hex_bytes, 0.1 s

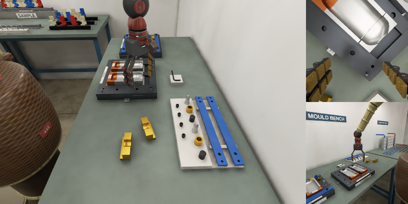R -55 386 580, -1 100 0, 69 0 72, 104. Camera 481, 0 67 74, 100 1 0

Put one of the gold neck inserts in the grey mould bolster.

72A7AD8078067FDA4135A
